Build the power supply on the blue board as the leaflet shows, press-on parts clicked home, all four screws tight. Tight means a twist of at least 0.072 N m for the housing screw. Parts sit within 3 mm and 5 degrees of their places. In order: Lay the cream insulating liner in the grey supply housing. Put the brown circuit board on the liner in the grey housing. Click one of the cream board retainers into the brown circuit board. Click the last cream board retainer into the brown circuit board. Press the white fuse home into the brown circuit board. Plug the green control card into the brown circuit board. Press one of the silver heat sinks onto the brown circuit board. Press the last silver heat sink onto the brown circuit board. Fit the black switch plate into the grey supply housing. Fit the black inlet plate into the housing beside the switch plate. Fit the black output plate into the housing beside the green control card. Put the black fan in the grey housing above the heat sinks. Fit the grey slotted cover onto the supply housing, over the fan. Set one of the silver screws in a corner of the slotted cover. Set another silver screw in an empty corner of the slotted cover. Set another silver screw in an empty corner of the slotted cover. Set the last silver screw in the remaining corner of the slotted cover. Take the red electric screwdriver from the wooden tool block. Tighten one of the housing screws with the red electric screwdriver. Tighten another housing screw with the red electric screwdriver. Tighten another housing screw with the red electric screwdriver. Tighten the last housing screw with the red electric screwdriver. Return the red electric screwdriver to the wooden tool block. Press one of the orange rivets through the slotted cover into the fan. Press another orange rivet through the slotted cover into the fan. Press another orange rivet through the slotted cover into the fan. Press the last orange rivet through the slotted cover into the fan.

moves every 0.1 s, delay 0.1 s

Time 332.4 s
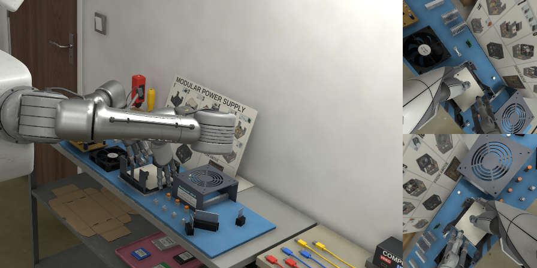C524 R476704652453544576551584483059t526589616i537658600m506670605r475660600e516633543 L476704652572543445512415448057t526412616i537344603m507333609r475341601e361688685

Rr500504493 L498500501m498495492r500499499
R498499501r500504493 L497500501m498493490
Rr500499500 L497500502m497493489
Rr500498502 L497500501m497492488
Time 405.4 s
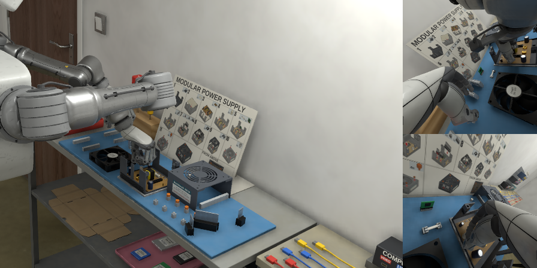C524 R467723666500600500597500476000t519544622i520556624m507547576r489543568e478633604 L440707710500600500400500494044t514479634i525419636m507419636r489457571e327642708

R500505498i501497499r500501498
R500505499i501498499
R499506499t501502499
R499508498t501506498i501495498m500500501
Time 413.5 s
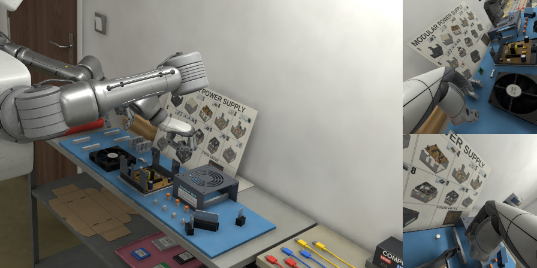C524 R503703650521598498598479494000t522548587i519552634m506547581r489544572e498613585 L440707710500600500400500494044t514479634i525419636m507419636r489457571e327642708

hold
Rt500500502i499503501
Rt498499518i498518504
Rt493481540i497539504
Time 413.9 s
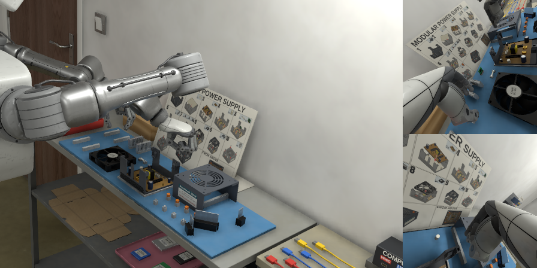C524 R504703650521598498598479494000t522548588i518553635m506547581r489544572e498613585 L440707710500600500400500494044t514479634i525419636m507419636r489457571e327642708

Rt489457544i497551500
Rt489446527i500539497
Rt493463508i501524496
Rt497482498
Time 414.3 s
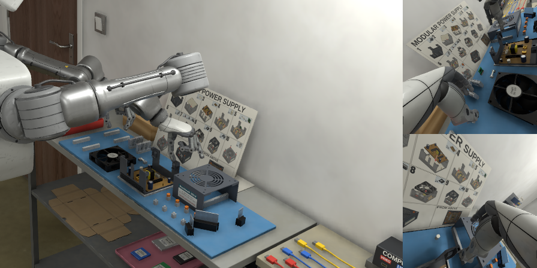C524 R504703650521598498598479494059t510501635i516606636m506547581r489544572e498613585 L440707710500600500400500494044t514479634i525419635m507419636r489457571e327642708

Rt499493498i500504499
hold
R502497503501503502500t501503500i500496501 L508499490500504500500
R505495512501508506500t501508501i500492501 L523499475500509500500
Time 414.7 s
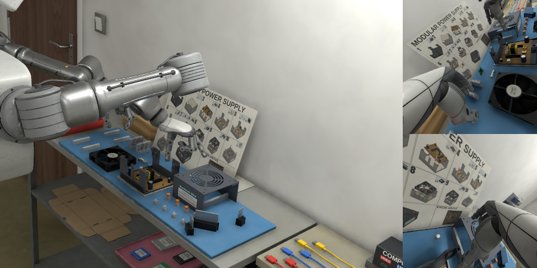C524 R504703650520598498598479494073t509490633i516612634m506547581r489544572e498613585 L440707710500600500400500495044t514479634i525419635m507419636r489457571e327642708

R507494518502512509500t502511501i500489501 L535498464500512500500
R508495520502513509500t502511500i500490500 L539499461500514500500
R508497518502512508500t502510499i500490498 L530499468500511500500
R506502514502510507500t502509496i500490495 L514498483
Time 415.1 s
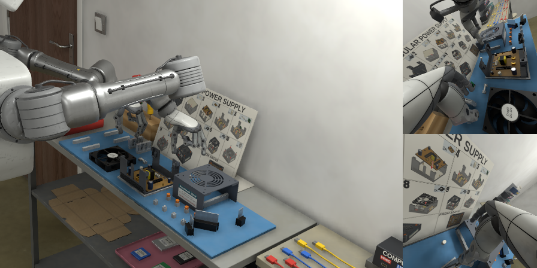C524 R506701658509600498597491477053t511504634i516598636m506547581r489544572e496616587 L454707695500600500401500513044t514479634i525419636m507419636r489457571e340645708

R504509511502508506500t502509493i500490492
R502516508501506504500t503510490i500490490
R502523505501504502500t502510492i500490493
R501529501t502510495i501490496
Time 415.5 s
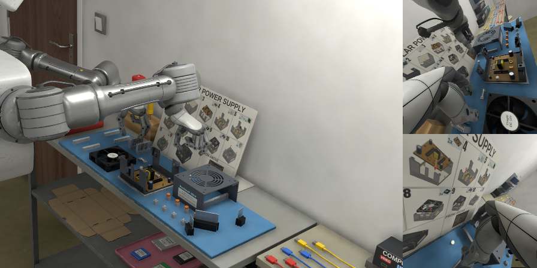C524 R508706663500600499594499466032t514517625i517584626m506547581r489544572e493622591 L455707693500600500401500515044t514479634i525419636m507419636r489457571e343646708

R501532499t501508498i501490499
R500534498501500500500
R500526498i500495500
R499513498t500503500i500495500
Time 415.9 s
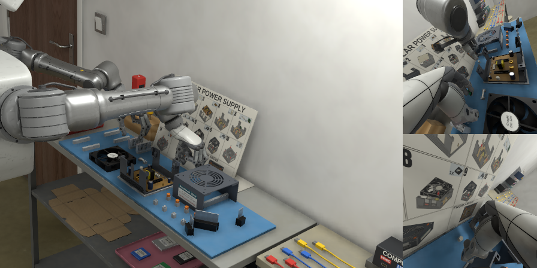C524 R508720663500600500594500465018t516525622i518573624m506547580r489544572e491631593 L455707693500600500401500515044t514479634i525419635m507419636r489457571e343646708

hold
Rt501504500 L500499498
Rt501505500i500499500
Rt500501500i500499500
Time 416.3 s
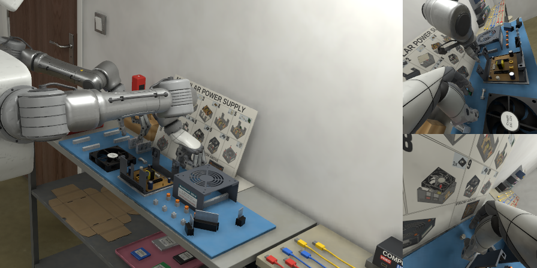C524 R508722663500600500594500465013t516529622i518570624m506547580r489544572e490633594 L455707693500600500401500515044t514479634i525419636m507419636r489457571e343646708

Rt500503499i501495498m500500499r500500499
Rt500501500i500499500m500501500
Rt500502500i500498500
Ri499502501m500500501
Ri500501500r500500501
hold
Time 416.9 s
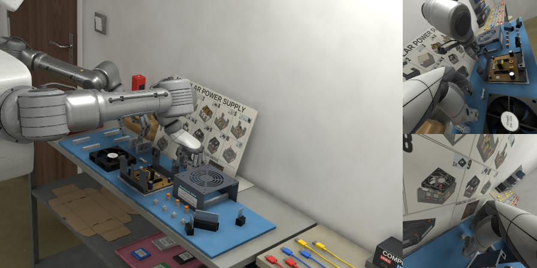C524 R508722663500600500594500465009t517532622i518569624m507547580r489544571e490633594 L455707693500600500401500515044t514479634i525419636m507419636r489457571e343646708

hold
hold
hold
L500498498
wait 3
R500505499
R500511499
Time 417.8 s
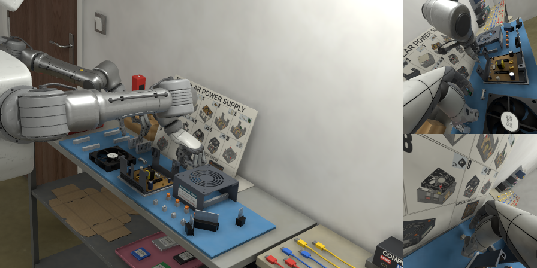C524 R508722663500600500594500465009t517532622i518569624m507547580r489544572e490633594 L455707693500600500401500515044t514479634i525419636m507419636r489457571e343646708

R499513499
R500511499
R500510498
R500509497 L500499498
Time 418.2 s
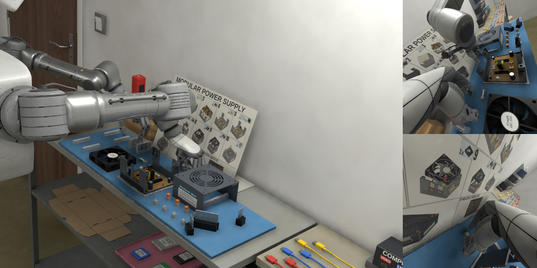C524 R508727663500600500594500465009t517532622i518569624m507547580r489544572e489637595 L455707693500600500401500515044t514479634i525419636m507419636r489457571e343646708

hold
hold
R499499499
hold
